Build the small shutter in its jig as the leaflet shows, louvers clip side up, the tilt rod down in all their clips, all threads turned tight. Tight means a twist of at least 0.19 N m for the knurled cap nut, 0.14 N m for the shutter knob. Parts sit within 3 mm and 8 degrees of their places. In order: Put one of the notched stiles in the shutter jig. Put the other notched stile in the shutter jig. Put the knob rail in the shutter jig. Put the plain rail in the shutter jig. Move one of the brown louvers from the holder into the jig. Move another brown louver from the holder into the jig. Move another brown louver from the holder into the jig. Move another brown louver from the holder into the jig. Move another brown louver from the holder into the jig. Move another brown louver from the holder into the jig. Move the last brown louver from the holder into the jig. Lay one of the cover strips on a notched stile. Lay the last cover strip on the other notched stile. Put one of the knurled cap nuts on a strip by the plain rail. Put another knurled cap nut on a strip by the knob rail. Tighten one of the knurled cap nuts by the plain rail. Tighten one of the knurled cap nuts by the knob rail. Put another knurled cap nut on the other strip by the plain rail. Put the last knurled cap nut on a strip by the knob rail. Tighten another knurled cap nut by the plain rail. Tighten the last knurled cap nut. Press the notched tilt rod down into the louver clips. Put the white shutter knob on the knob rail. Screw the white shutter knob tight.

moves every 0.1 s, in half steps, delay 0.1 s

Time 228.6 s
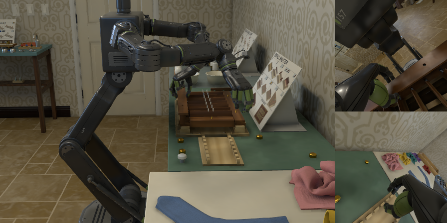C518 R561609606500600501548501412031t515524624i524570625m506570625r490540567l479539559e479558594 L512622706499600496600501498035t515480624i524431625m506431625r490458556l478458551e533560776

Lt501476494m500513495r500499500
hold
L498498504
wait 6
L498502504499500498500
L498506504499498498500
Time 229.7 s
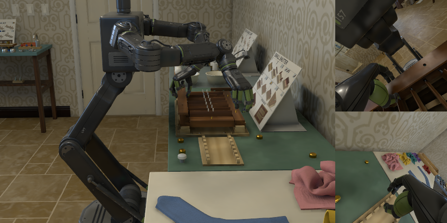C518 R561609606500600501548501412031t515524624i524570625m506570625r490540567l479539559e479558594 L512622706499600496600501498035t515480624i524431625m506431625r490457556l478458551e533560776

L498512504
L497516503
L498512501
L503506500
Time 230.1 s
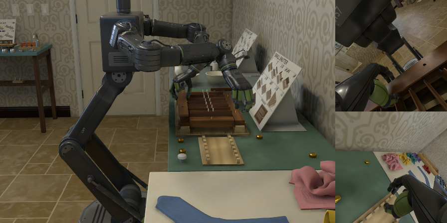C518 R561609606500600501548501412031t515524624i524570625m506570625r490540567l479539559e479558594 L512625706499600495600501499035t515480624i524431625m506431625r490457556l478458551e533562777

L507504502
L507502502
L504502502
L498502501
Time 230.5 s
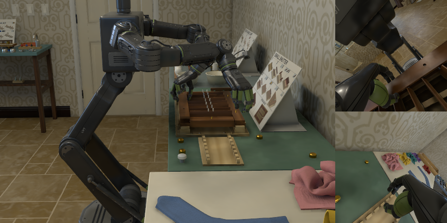C518 R561609606500600501548501412031t515524624i524570625m506570625r490540567l479539559e479558594 L513627706499600495600501499035t515480624i524431625m506431625r490457556l478458551e533563776

L497502503
L495504504
L495508504
L497510503
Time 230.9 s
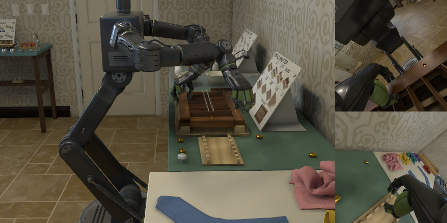C518 R561609606500600501548501412031t515524624i524570625m506570625r490540567l479539559e479558594 L513628706499600495600501499035t515480624i524431625m506431625r490457556l478458551e533564776

L498512501
L498512501
L498508501
hold
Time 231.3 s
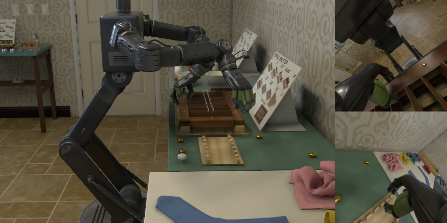C518 R561609606500600501548501412031t515524624i524570625m506570625r490540567l479539559e479558594 L513631706499600495600501499035t515480624i524431625m506431625r490457556l478458551e532566776

L500500503
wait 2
L497500503t501482497i499508499m500510497
Lt500494499i500503500m500503499
Lt500501500i500499500m500499500
Lt500503500i500497500m500497500
Lt500504500i500495500m500495500
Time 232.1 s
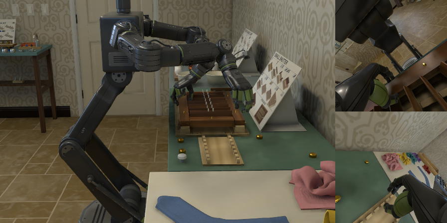C518 R561609606500600501548501412031t515524624i524570625m506570625r490540567l479539559e479559594 L513632706499600495600501499038t515482624i524430625m506430625r490457556l478458551e532566776

Lt500504500i500493500m500492500r500502503l501502504
L498498501t500501500i500495500m500494500r500503504l500501503
Lm500497500r500500505l501502505
L498496501r500501503l500500503
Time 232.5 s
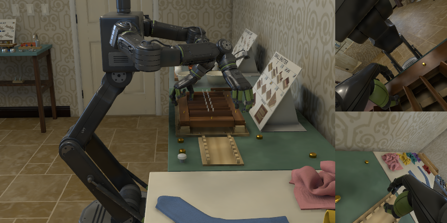C518 R561609606500600501548501412031t515524624i524570625m506570625r490540567l479539559e479558594 L513632706499600495600501499048t515485624i524423625m506422625r490459560l478460555e532566776

L498486501t500499500r500500502l500500503
L498470501r500500502l500500502e503478497
L497448503r500500502e506464501
L497432503502500499500r500500502l501500501
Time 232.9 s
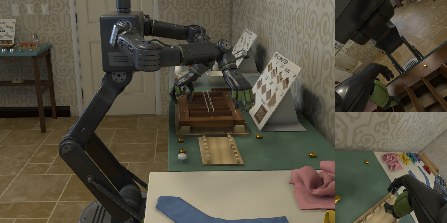C518 R561608606500600501548501412031t515524624i524570625m506570625r490540567l479539559e479558594 L513626706499600495600501499048t515485624i524423625m506422625r490459563l478460558e533561776

L497426503r500500502l501500501
L498430501503500497500r500500502
L498450501506500498500l500501501
L498472501506500498500
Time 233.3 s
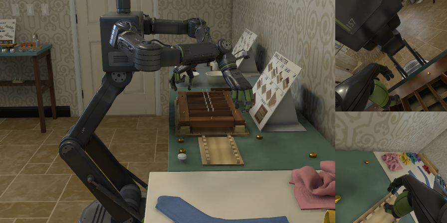C518 R561608606500600501548501412031t515524624i524570625m506570625r490540567l479539559e479558594 L513612706501600498600499499048t515485624i524423625m506422625r490459565l479461559e534554776

L498488501504500499500
hold
L497498503
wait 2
B500495500
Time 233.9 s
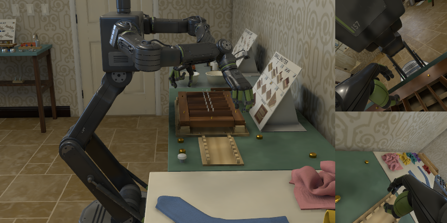C518 R561609606500600501548501412031t515524624i524570625m506570625r490540567l479539559e479558594 L513610706501600500600499499048t515485624i524423625m506422625r490459566l478461559e534553775

B500487500
B500478501
B500470501
B500462500
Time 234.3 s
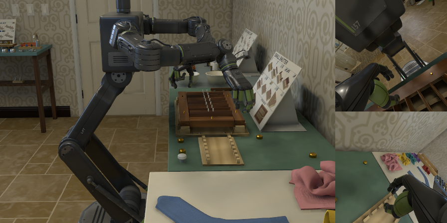C518 R561608600500600500548500412031t515524624i524570625m506570625r490540567l479539559e479558586 L513610700501600499600499499048t515485624i524423625m506422625r490459566l478461559e533553766

B500456500
B500451501
L498498501 B500447501
B499446501
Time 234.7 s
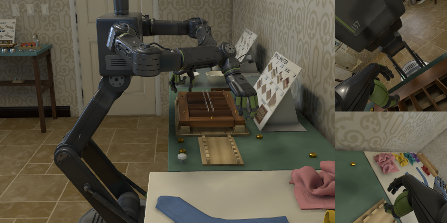C518 R561608582500600500548501412031t515524624i524570625m506570625r490540567l479539559e478558570 L512610682501600500600499499048t515485624i524423625m506422625r490459566l478461559e533553751

B499446501
B500446500
B500450500
B500454501
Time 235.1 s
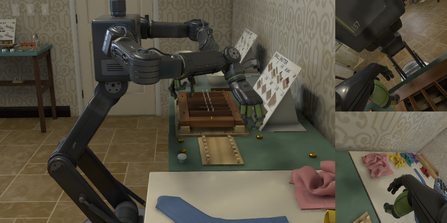C518 R560609555500600501548501412031t515524624i524570625m506570625r490540567l479539559e478558541 L512610655501600500600499499048t515485624i524423625m506422625r490459566l478461559e532553722

B500459501
B500466500
B500474500
B500483500
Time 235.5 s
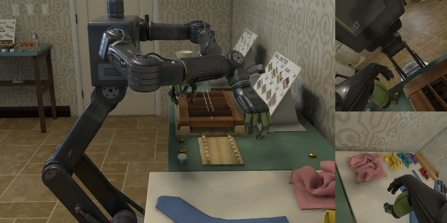C518 R560609538500600501548501412031t515524624i524570625m506570625r490540567l479539559e478558526 L511610639501600500600499499048t515485624i524423625m506422625r490459566l478461559e532553708

B500492500
hold
hold
hold
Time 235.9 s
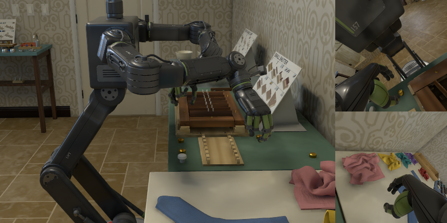C518 R560608536500600500548501413031t515524624i524570625m506570625r490540567l479539559e478558524 L511610636501600500600499500048t515485624i524423625m506422625r490459566l478461559e532553706

hold
R497500497 L505498496500492500500t500497500i500502500m500502500
R498498501 L513498500500482500500t500495500i500504500m500505500
L525498503500470500500t500495500i500504500m500505500
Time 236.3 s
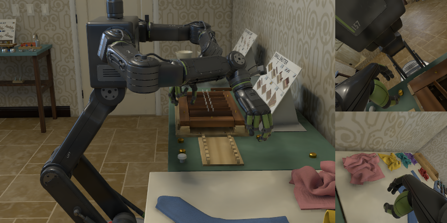C518 R560609535500600501548501412031t515524624i524570625m506570625r490540567l479539559e478558524 L512610635501600500600499504045t515483624i524424625m506423625r490459566l478461559e532553706

L535498502500460500500t500495500i500504500m500505500
L542498502500450500500t500499500i500501500m500501500e499498534
L546498499500446500500t501491499i500504500m500504499r500500499l500500499e497494538
L549498497500444500500t500497499i500501500m500502499r500501500l501500500e498494532
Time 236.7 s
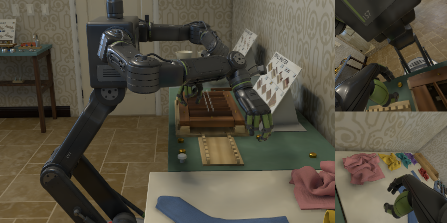C518 R560608536500600501548501413031t515524624i524570625m506570625r490540567l479539559e478558524 L521610636501600501593499536036t515478624i524428625m506428625r490459566l478461559e531553714

L549498497499442498500t501490498i500505499m500506499r500500498l501499498e496496537
L548500500499442498500t499503501i500500501m500500501r500500501l500500501e496496534
L548496500497444500500i500499500l500500501e495488532
L547500501498444501500t499505501
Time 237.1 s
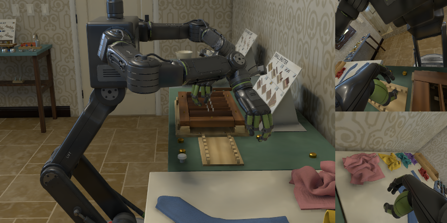C518 R560608536500600501548501412031t515524624i524570625m506570625r490540567l479539559e478559524 L532610635501600501569499572028t515473624i524431625m506432625r490460565l479461559e530551721

L548496500500444500500m500499500
L548498500499442498500
L547498498499442498500
L546496499499444498500e498472507
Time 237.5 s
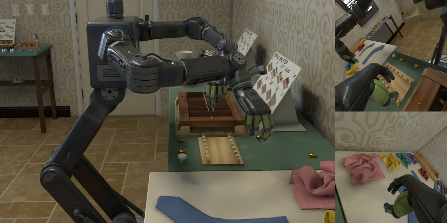C518 R560608536500600501548501412031t515524624i524570625m506570625r490540567l479539559e478558524 L542610634500600500537500593032t515476624i524429625m506430625r490460566l479461560e530549725

L547498501499444498500e497460503
L548498500499442498500
L546498499500442500500
L547496498500442500500
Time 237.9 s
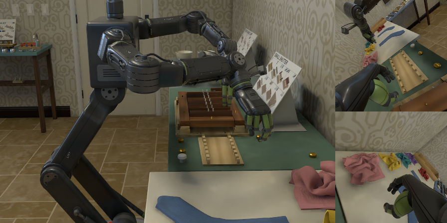C518 R560609536500600501548501412031t515524624i524570625m506570625r490540567l479539559e478558524 L554610634500600500488500599032t515477624i524429625m506430625r490460566l479461560e529539725

L547496498499444498500
L546496499499444498500
L546498499500442500500e502486470
L547498498500442500500e509526482
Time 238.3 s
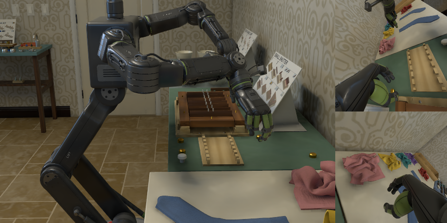C518 R560608536500600501548501412031t515524624i524570625m506570625r490540567l479539559e478558524 L565610633500600499448501585032t515477624i524429625m506430625r490460566l479461560e528531719

L547500498499442498500e511534481
L547498498499440498500
L547500498499440498500
L547518498502442499500
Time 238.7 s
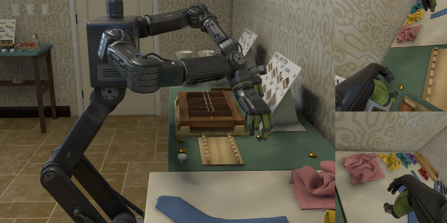C518 R560608536500600500548501412031t515524624i524570625m506570625r490540567l479539559e478558524 L576610632501600499416501555032t515477624i524429625m506430625r490460566l479461560e530536713

L543540499502446499500
L530568499499458498500e504546448
L518588501499474498500e505568458
Re504502502 L507586502500488500500e502578478
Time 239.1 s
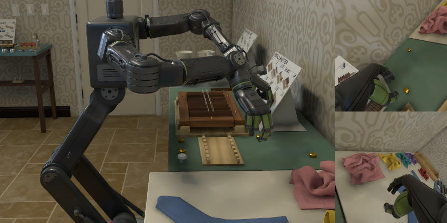C518 R560609535500600501548501412031t515524624i524570625m506570625r490540567l479539559e478558524 L585621632502600499403502522032t515477624i524429625m506430625r490460566l479461560e531546703

L500576503
L497554503
L497530503
L497514503
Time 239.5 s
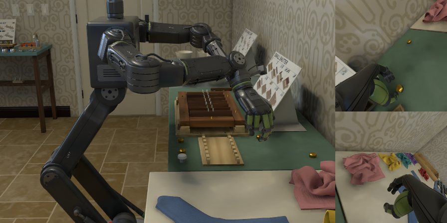C518 R560608536500600501548501413031t515524624i524570625m506570625r490540567l479539559e478558524 L586635632501600499402501519032t515477624i524429625m506430625r490460566l479461560e531555701

hold
hold
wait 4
L498500504
L498506504502500499500
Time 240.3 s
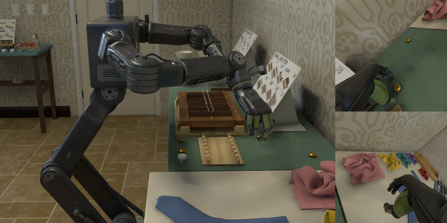C518 R560608536500600501548501412031t515524624i524570625m506570625r490540567l479539559e478558524 L586637632501600499402501519032t515477624i524429625m506430625r490460566l479461560e531557701

L498514504
L498520501
L498522501
L498522501
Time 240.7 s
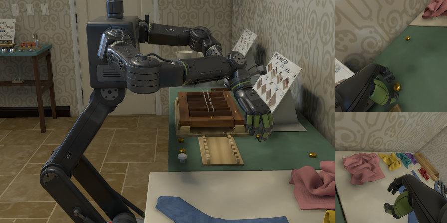C518 R560608536500600501548501412031t515524624i524570625m506570625r490540567l479539559e478558524 L586641632502600500402502519032t515477624i524429625m506430625r490460566l479461560e531560700

L498516501e496526498
L497508503e497522500
Le499514498
hold
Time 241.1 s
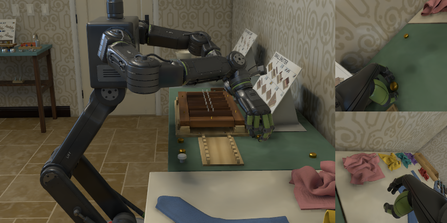C518 R560608536500600501548501412031t515524624i524570625m506570625r490540567l479539559e478558524 L586645632502600500402502519032t515476624i524429625m506430625r490460566l479461560e530564700

Lt500501500
hold
Lt500496500i500503500m500505500
hold
Li500503500m500505500
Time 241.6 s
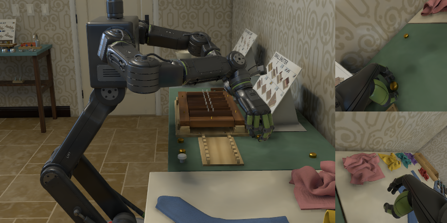C518 R560608536500600501548501412031t515524624i524570625m506570625r490540567l479539559e478558524 L586645632502600500402502519029t515476624i524431625m506433625r490460566l479461560e530564700

Lt500495500i500503500m500505500
Lt500495500i500503500m500505500
Lt500495500i500504501m500505500
L500502503t500494500m500505500
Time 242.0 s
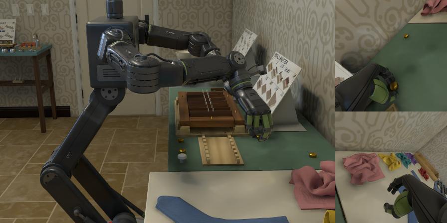C518 R560608536500600501548501412031t515524624i524570625m506570625r490540567l479539559e478558524 L586644632502600500402501519021t515473625i524435625m506438626r490460566l479461560e530564700

Lt500498499i500505500m500500499
Li500507499m500499499
Lt500493498i500503499m500504499
Lt501485497i499505498m500507498r500500498l500500498
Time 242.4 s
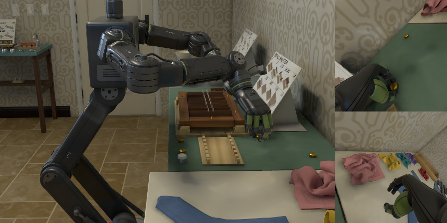C518 R560608536500600501548501412031t515524624i524570625m506570625r490540567l479539559e478558524 L586644632502600500402502519020t515473625i524438626m506439625r490460566l479461560e530564700

Lt502479495i498507498m500509497r500500497
L497500503t502477493i498508497m499509496r500500497l501500497
L500488503t502479494r500500497
L500470503i499510497r500500497l501499497
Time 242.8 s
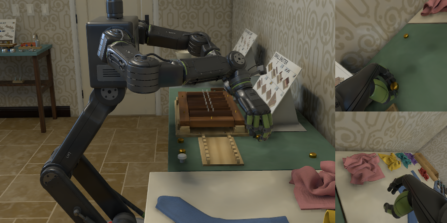C518 R560608536500600501548501412031t515524624i524570625m506570625r490540567l479539559e478558524 L586644632501600500402501519017t515470625i524437626m506441625r490460563l479461557e530564700

L498444501r500500497
L497420503
L497404503r500500497l500500498e506442513
L495398507500498500500e504436515
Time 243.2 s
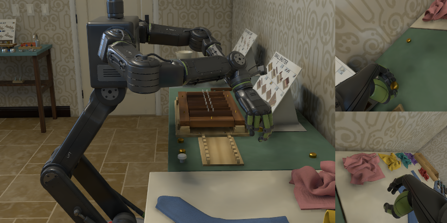C518 R560609536500600501548501413031t515524624i524570625m506570625r490540567l479539559e478558524 L586634632502600500402502519016t515470625i525437626m506441625r490460560l479460554e531558703

L488400520498490501500e502440522
L479410538498482501500i497511496r499499498l500499498e498442535
L466434560501474502500e494448546
L457456581501466502500
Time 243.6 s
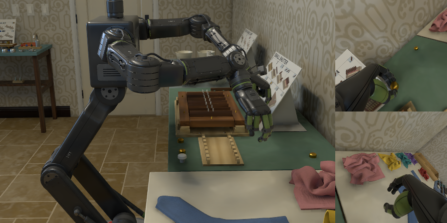C518 R560609536500600501548501412031t515524624i524570625m506570625r490540567l479539559e478558524 L583611638502600499400502510016t515470625i524437626m506441625r490459557l479459552e531541712

L450478591500460503500r500498499l500499499
L450492591500458503500
L451500593500458503500e487486551
L451500593501458502500
